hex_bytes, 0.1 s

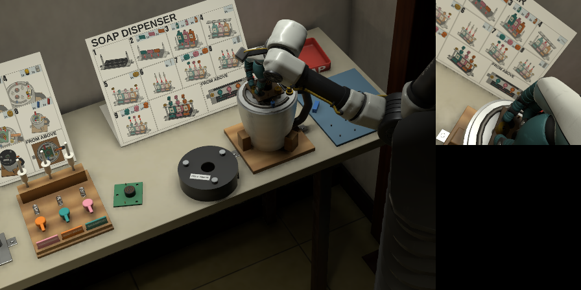R 5 1144 1368, -10 99 -5, -41 1 91, 9, tips 16 30 124, 16 65 125, 7 44 68, -10 40 60, -21 40 54. Base. Camera 2150, -5 70 71, 100 7 0

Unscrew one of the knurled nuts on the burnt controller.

7FE7FA8137C37FEAD2F367F98198007FA7E780080080081D80080081D8007F981A800800800
